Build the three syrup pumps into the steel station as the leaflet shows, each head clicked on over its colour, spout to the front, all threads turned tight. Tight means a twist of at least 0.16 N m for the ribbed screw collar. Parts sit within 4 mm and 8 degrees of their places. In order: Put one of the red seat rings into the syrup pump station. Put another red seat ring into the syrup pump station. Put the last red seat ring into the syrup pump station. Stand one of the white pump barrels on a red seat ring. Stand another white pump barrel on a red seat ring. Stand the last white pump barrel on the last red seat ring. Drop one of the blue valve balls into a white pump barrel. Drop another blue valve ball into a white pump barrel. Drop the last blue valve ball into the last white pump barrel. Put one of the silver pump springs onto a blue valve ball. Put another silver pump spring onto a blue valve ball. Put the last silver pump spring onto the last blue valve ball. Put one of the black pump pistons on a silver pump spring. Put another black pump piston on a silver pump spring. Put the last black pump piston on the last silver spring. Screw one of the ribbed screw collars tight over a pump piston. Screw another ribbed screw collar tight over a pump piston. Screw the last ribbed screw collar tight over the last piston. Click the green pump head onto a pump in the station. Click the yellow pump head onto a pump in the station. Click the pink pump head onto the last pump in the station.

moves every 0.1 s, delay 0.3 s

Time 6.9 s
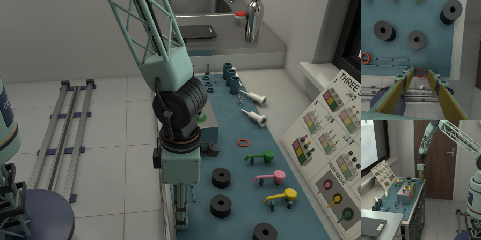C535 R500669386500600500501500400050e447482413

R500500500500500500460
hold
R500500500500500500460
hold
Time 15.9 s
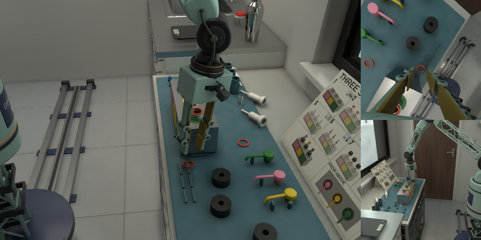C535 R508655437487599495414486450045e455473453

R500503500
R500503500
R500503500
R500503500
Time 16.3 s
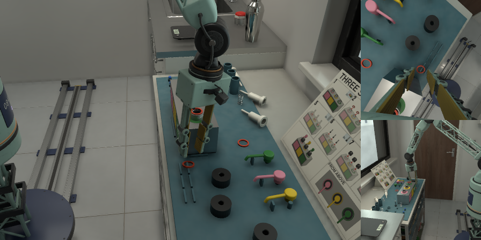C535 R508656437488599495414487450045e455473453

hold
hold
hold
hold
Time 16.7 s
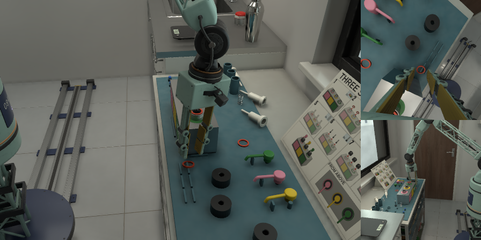C535 R508657437488599495414487450045e456474453

hold
R498510500
R497521499
R498524499
R498519499
R498513499499500500500
R498510499
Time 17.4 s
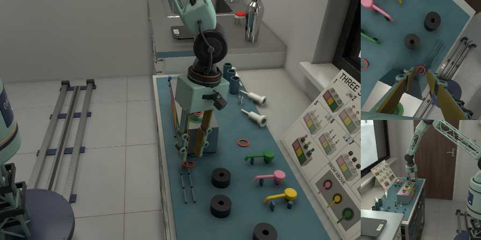C535 R507663437487599495414487450045e458479452

R500505500500500500500
hold
hold
R500500500500500500460
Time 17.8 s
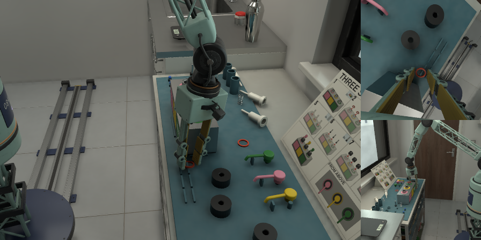C535 R506668436487599494414486450045e460482452

R500500500500500500460
R500500500500500500460
R500500500500500500463
hold
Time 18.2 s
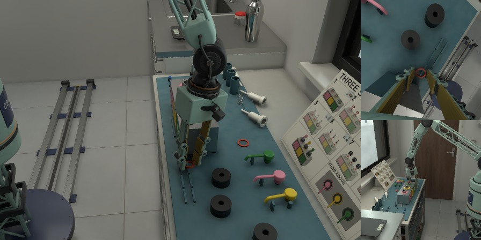C535 R507668436487599495414486450037e460482452

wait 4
R500488500
R500474500
R499462501
R499458501
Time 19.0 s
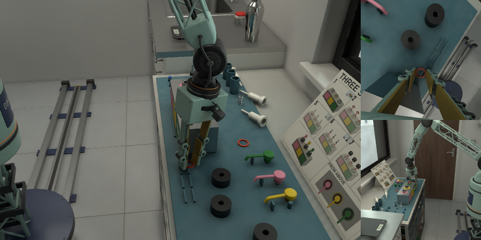C535 R507668436487599495414486450036e460480452

R500452504502497501500
R501449509504494502500
R502450518506492502500
R503454527507491502500
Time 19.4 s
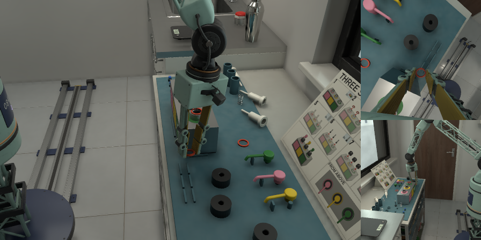C535 R506651437488599495415487450036e451467454

R503458536508490502500
R503463541508489503500
R503469546508489503500
R504473550509490502500
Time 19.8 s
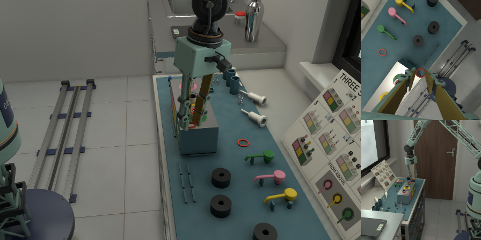C535 R507630446488599500422491438036e441455459

R505479553509491502500
R505487554508492501500
R505502552505495501500
R504516547503498501500
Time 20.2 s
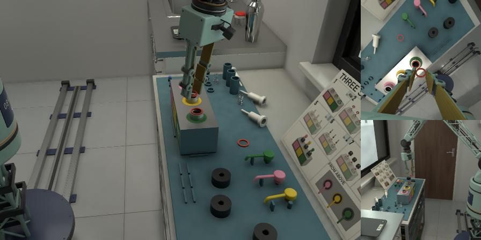C535 R509616466485599508433496426036e438450469

R503529530
R500534511
R499529501
R500520500
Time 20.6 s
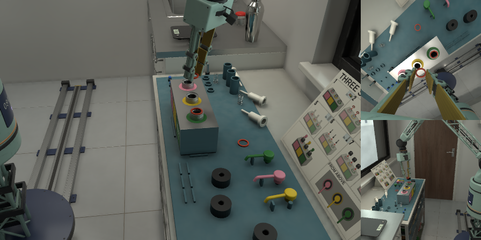C535 R511619487483598511438498422036e442454478

R500510500
R500505500500500499500
R500504500
R500504500
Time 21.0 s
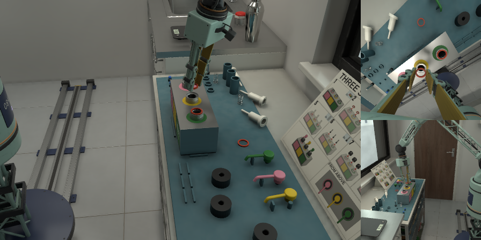C535 R511629488483598513438499422036e446459477

R500504500
R500503500
R500502500
hold
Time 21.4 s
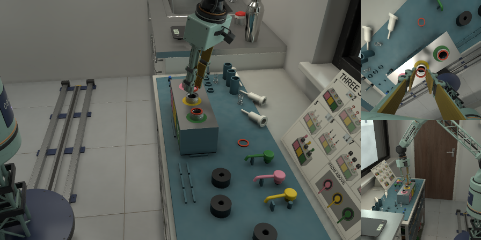C535 R511631488484598513438500422036e447459477

hold
hold
hold
R500506500
R499511499
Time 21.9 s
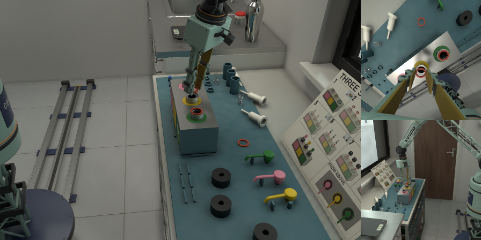C535 R511632488484598513438500422036e447460477

R499512499
R499507500
R500503500
hold
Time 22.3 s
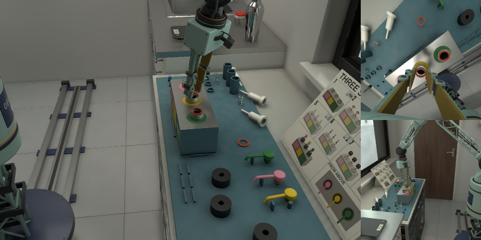C535 R510635488483598513438500422036e449462477

hold
R500500500500500500512
hold
hold
hold
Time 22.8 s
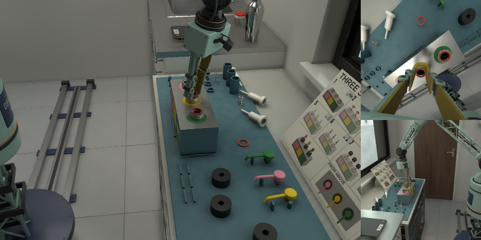C535 R510636488484598513438500422036e449462477

hold
hold
R509493495499498499500
R519487489499495498500
R532493482498492497500
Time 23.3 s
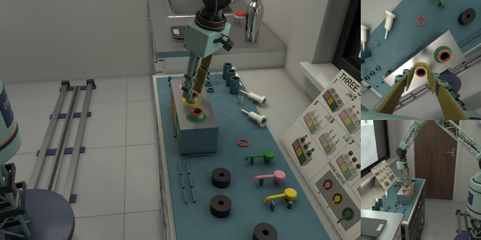C535 R510636488484598513438500422048e449462477

R541505476498490496500
R546514474498489495500
R545517474497488494500
R544520475496487493500
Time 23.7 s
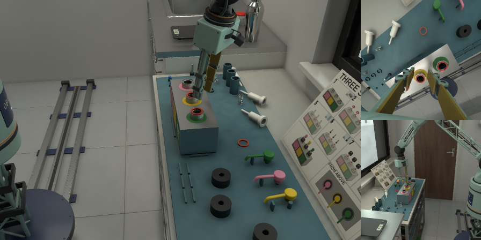C535 R523634481486599509447500415048e452466475

R543524476496488492500
R540529477497489492500
R535533480497489492500
R524534487497491493500
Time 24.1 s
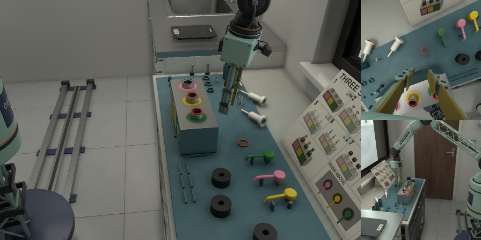C535 R542642470492600504463501407048e461479471

R512529494498494495500
R505519497
R502511499
R500503500
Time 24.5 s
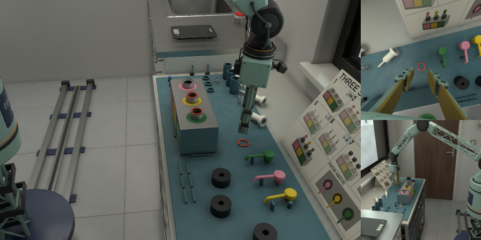C535 R553655464497600501476500403048e468491468

R500501501499500498500
hold
hold
hold
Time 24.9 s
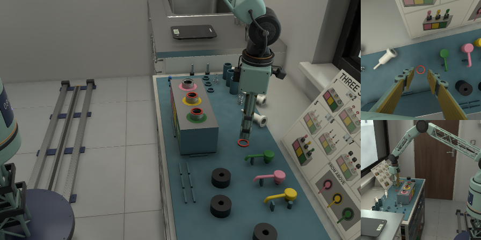C535 R553658463499600500476500403048e468492469

R500511501
R500521501
R500525501
R499520501
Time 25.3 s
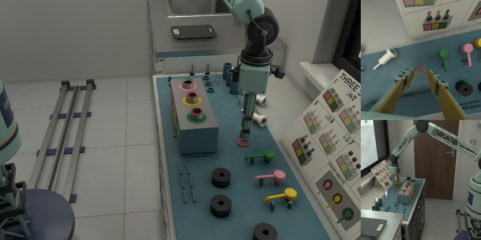C535 R553659463500600500476500403048e469493469

R500513500
R500510500
hold
R500501500
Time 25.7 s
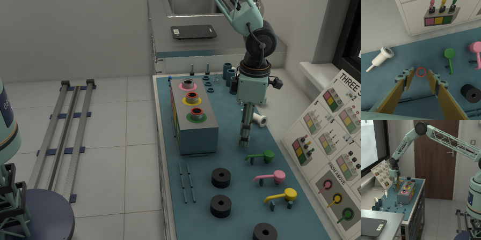C535 R553668464500600500476500403048e471499469

hold
R500500500500500500460
R500500500500500500460
R500500500500500500460
